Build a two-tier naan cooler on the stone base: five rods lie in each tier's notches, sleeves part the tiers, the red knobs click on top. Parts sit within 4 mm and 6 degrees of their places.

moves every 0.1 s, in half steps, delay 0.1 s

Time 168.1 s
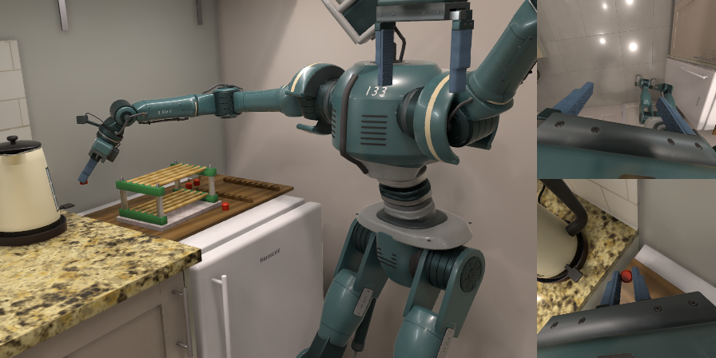C516 R373598629441580490481499598020e470555671 L545526436500600500444500583110e607493473

R599468495
R589480495
R559500496
R529516499
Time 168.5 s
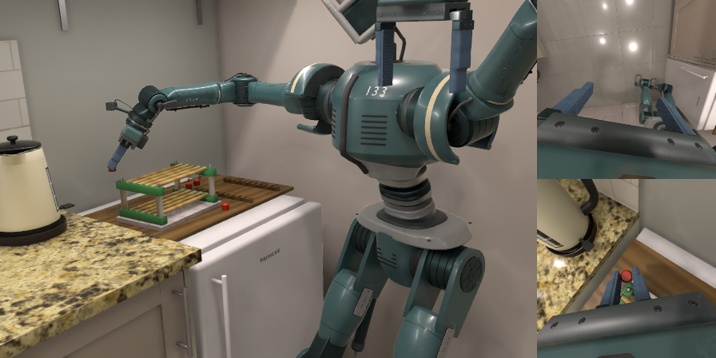C516 R391594628442581490481499598020e481550680 L545526436500600500444500583110e607493473

R510518499
hold
hold
hold
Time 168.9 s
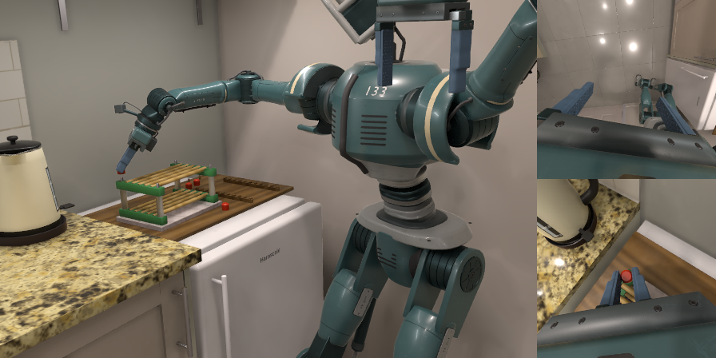C516 R392596628442581490481499598020e482550681 L545526436500600500444500583110e607493473

R498506501
R499512503
R499516503
R498516501
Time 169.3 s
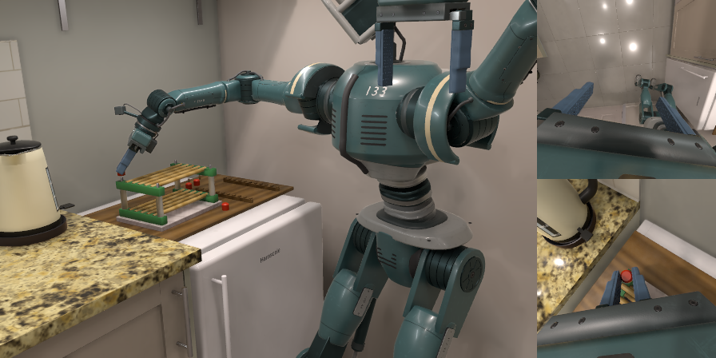C516 R392598628442581490481499598020e482550681 L545526436500600500444500583110e607493474

R500514500
R500512500
R500508500
R500504500500500500510
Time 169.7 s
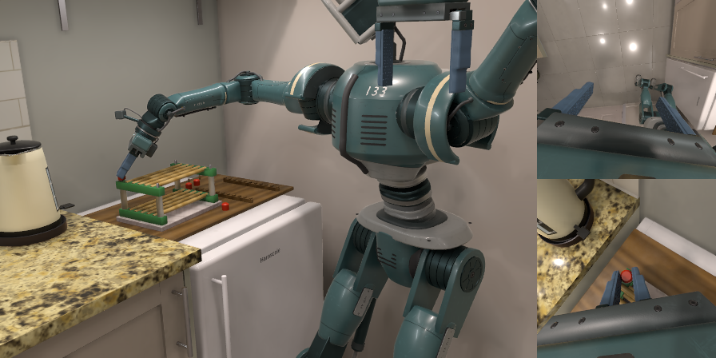C516 R392600628442581490481499598020e481550681 L545526436500600500444500583110e607493474

R500502500
hold
hold
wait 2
R499486498
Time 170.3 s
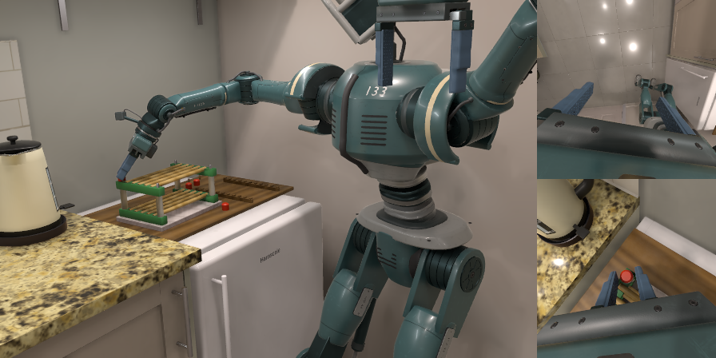C516 R392601628442581490481499598030e481550681 L545526436500600500444500583110e607493473

R500472500499500498500
R500472500501500491500
R500482500503500482500
R499494498505500475500
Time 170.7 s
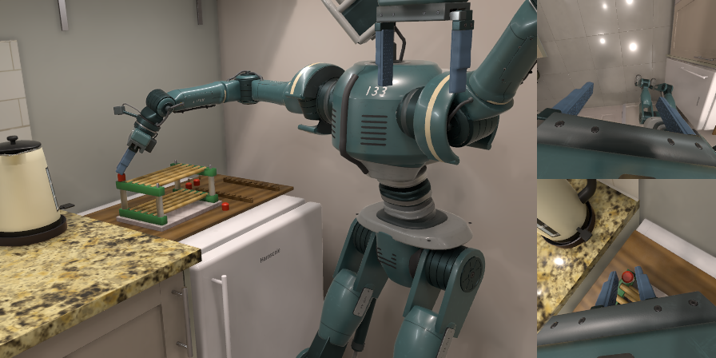C516 R392596628447584490481500598030e479551679 L545526436500600500444500583110e607493474

R502502499507500468500
R503506501508500466500
R503504501508500466500
R502504499506500467500
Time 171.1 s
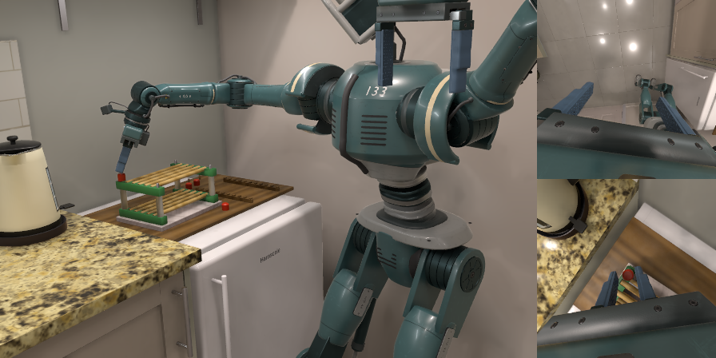C516 R392596628469595495481499598030e471554672 L545526436500600500444500583110e607493474

R502504499506500467500
R503504501507500468500
R503502501507500470500
R502502499505502475500
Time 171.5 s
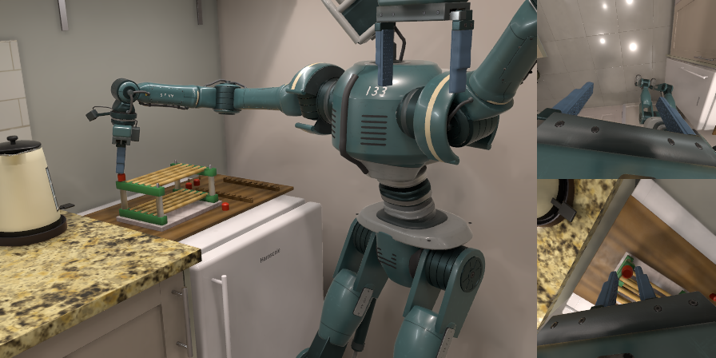C516 R393597628492600499481500598030e463556662 L545526436500600500444500583110e607493474

R502500499503502484500
R500500500504500492500
R501500502
R500500500500500500500
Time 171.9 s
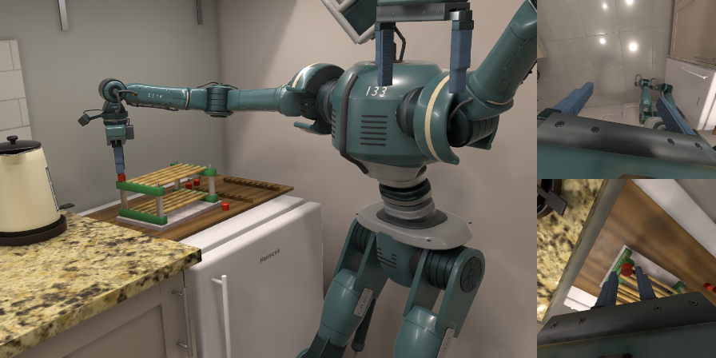C516 R393597628500600501481499598030e460556657 L545526436500600500444500583110e607493474

R500500500500500500470
hold
hold
hold
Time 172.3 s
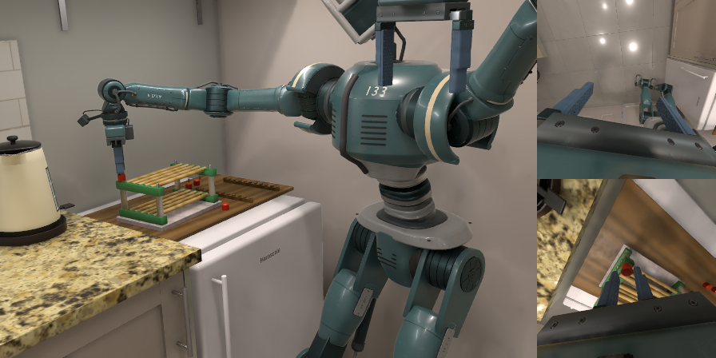C516 R393597628500600501481499598017e460556657 L545526436500600500444500583110e607493473

hold
hold
hold
hold
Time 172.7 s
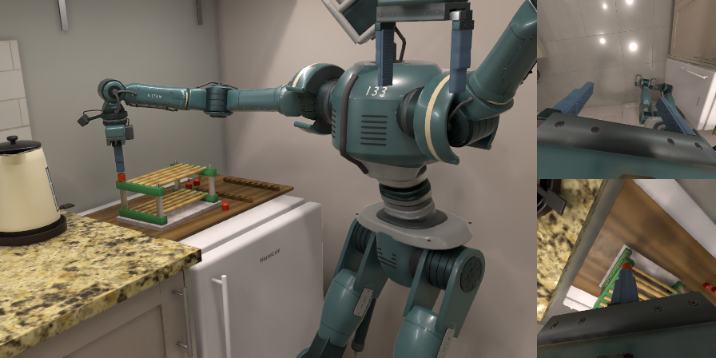C516 R393597628500600501481499598000e460556657 L545526436500600500444500583110e607493473

R500508500
R500514500
R500518500
R501520502
R501528502499500498500
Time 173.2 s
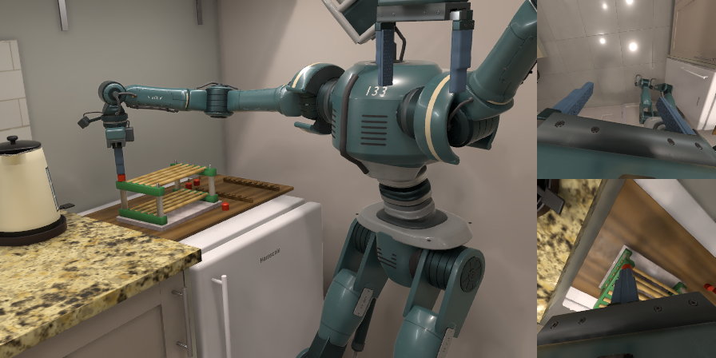C516 R393599628499600501481499598000e460556658 L546526436500600500444500583110e607493473

R501536502499500498500
R501542502
R501548502
hold
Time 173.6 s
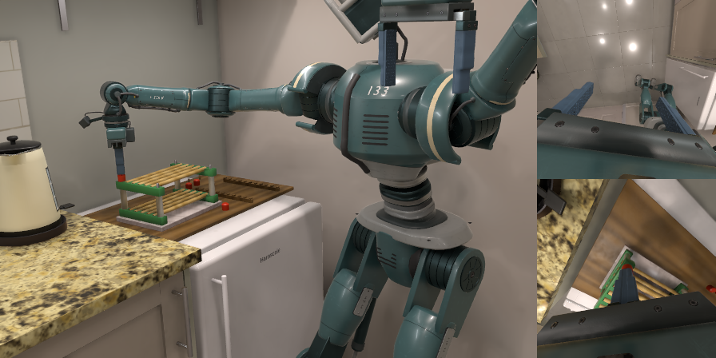C516 R393599628498600499482500598000e461557658 L546526436499600500444500583110e607493473

hold
hold
R501530502
R501512504
R503486510
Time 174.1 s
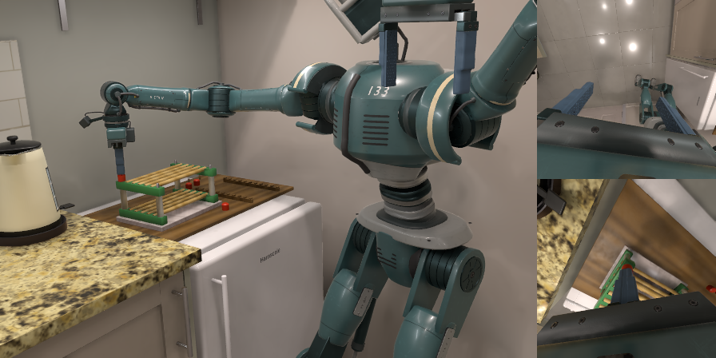C516 R393599628499600500481500598000e460557658 L546526436500600500444500583110e607493473

R509464520501500497534
R524456547
R537472576
R543488595
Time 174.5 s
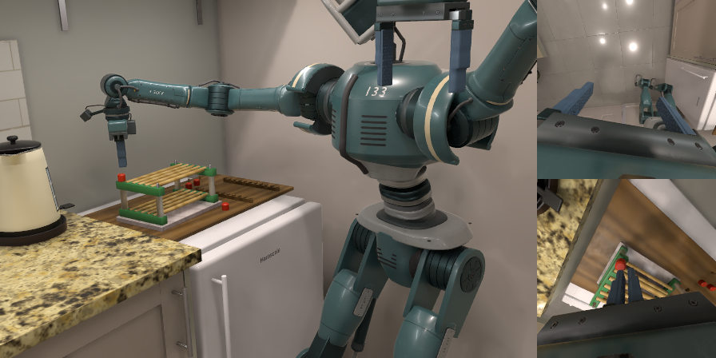C516 R396593635500600501481499598016e465554665 L545526436500600500444500583110e607493474

R546498599
R546504599
R546508599
R546514599
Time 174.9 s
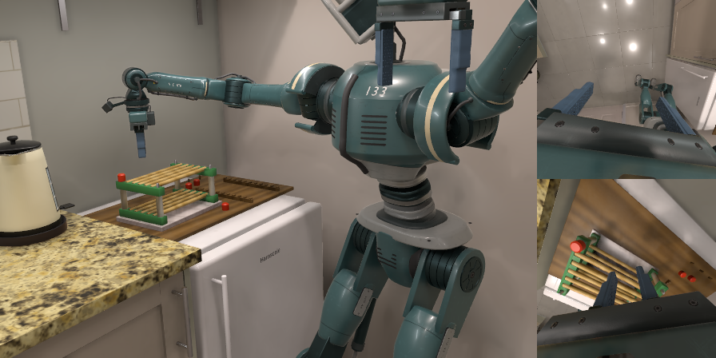C516 R406592656500600501481500598034e478551678 L545526436500600500444500583110e607493474

R546518599
R546522599e563484541
R546528597
R543538593
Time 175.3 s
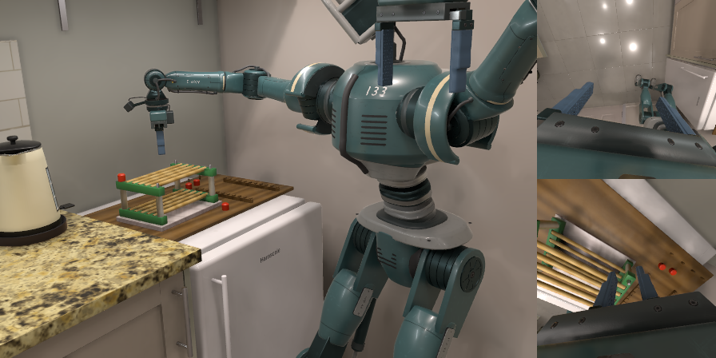C516 R417597679500600500481500598034e491547687 L545526436500600500444500583110e607493473

R542546592500500500500
R540558584
R534568573
R523580551
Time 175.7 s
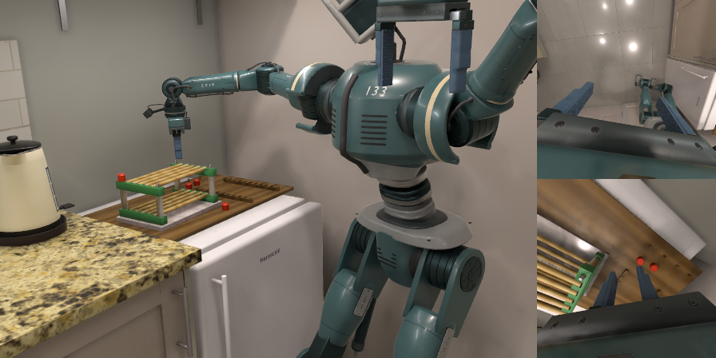C516 R426609697500600500481500598034e499544690 L545526436500600500444500583110e607493473

R514582531
R506566513
R501544504
R499520498
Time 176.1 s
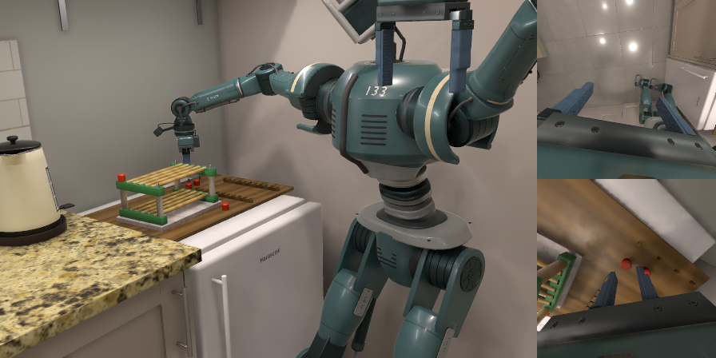C516 R428622701500600500481500598034e498545689 L545526436500600500444500583110e607493473

R500506500
R500500500
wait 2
R500510500
R500520500e496510499
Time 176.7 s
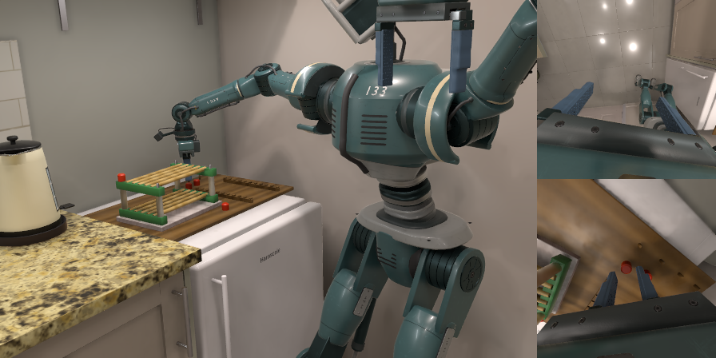C516 R428624701500600501481499598034e497545689 L545526436500600500444500583110e607493473

R500526500
R500526500
R500524500
R500520500
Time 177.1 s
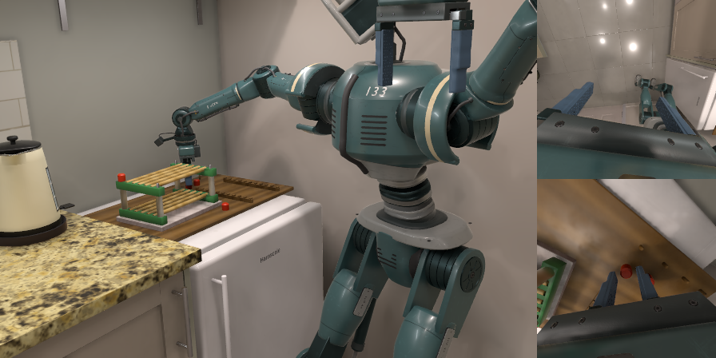C516 R428629701500600500481500598034e496547689 L545526436500600500444500583110e607493474

R500512500
hold
hold
R500500500500500500476
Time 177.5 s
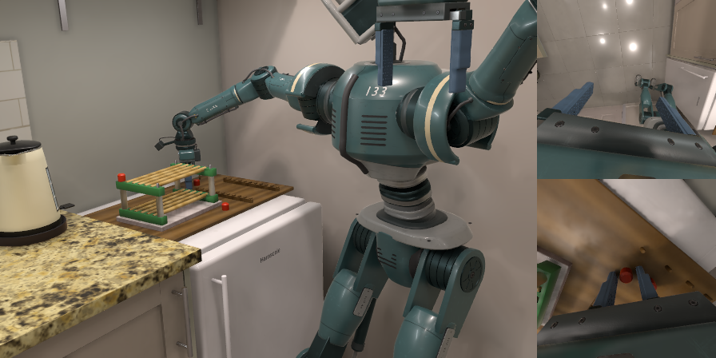C516 R428631701500600500481500598034e495547689 L545526436500600500444500583110e607493474

hold
hold
hold
hold
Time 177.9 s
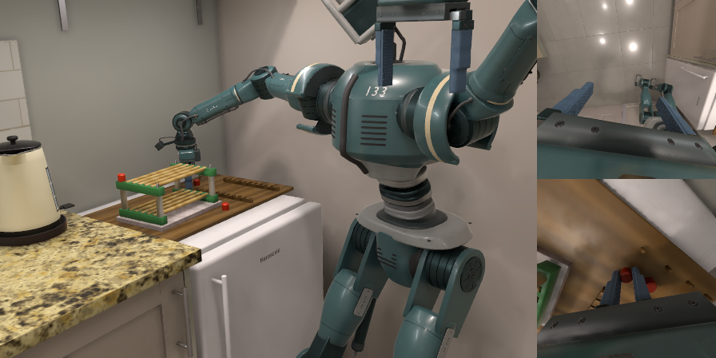C516 R428631701500600500481500598020e495547689 L545526436500600500444500583110e607493474

hold
R500482500
R499460498
R498430488
R498410473
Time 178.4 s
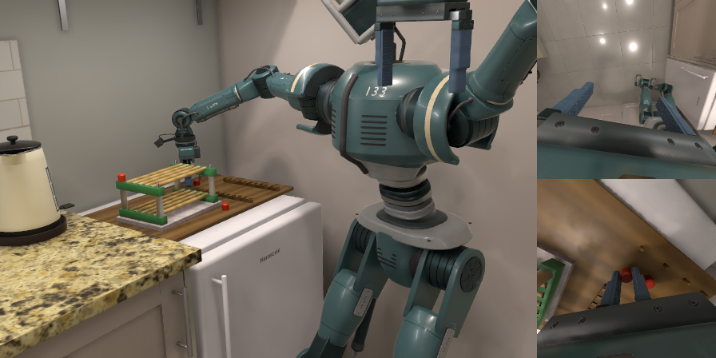C516 R427626701500600500481500598020e498545689 L545526436500600500444500583110e607493474

R494404456
R492408442e509496503
R489418428e500502500
R487426420e486506496
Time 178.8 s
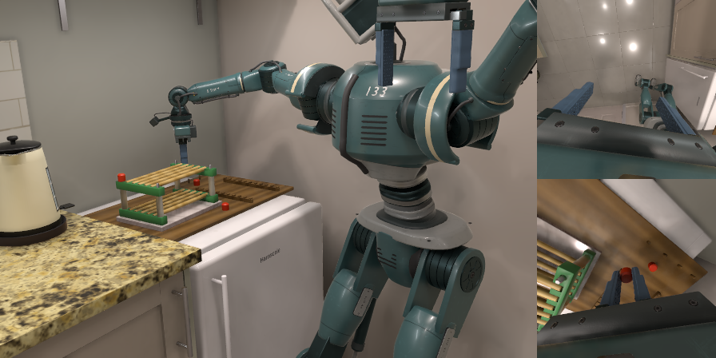C516 R426606691500600501481499598020e500544690 L545526436500600500444500583110e607493473

R488444418
R488462424
R492492450
R495512472
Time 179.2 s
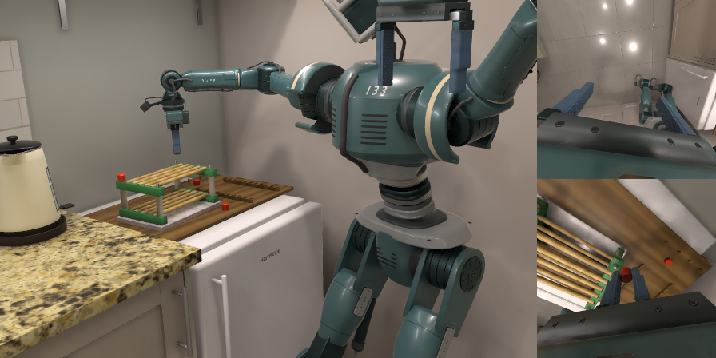C516 R423595674500600501481499598020e496545689 L545526436500600500444500583110e607493473

R499516490
hold
hold
hold
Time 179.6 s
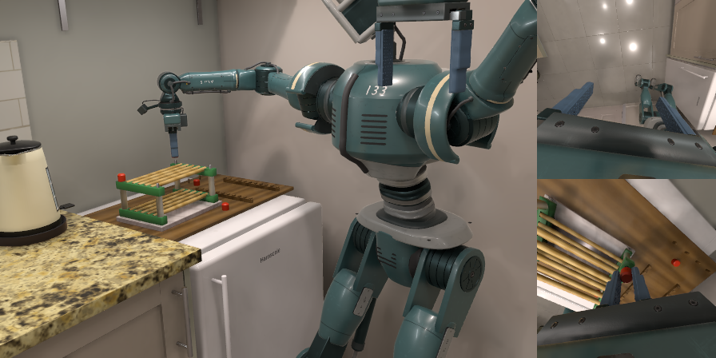C516 R423598672500600500481500598020e496545689 L545526436500600500444500583110e607493473

R501506502
R501512502
R500516500
R500516500
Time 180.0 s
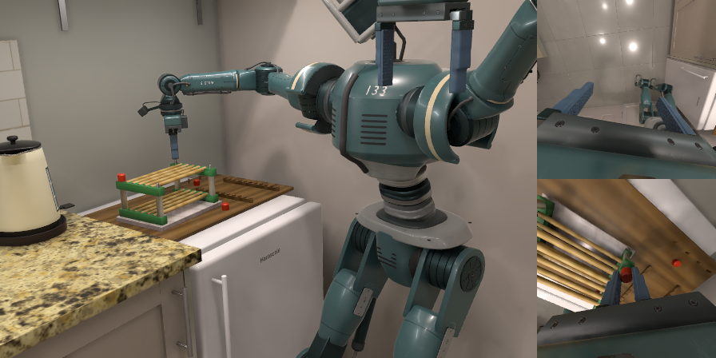C516 R423600673500600500481500598020e496545689 L545526436500600500444500583110e607493473

R500518500
R500520500
R500522500
R500526500
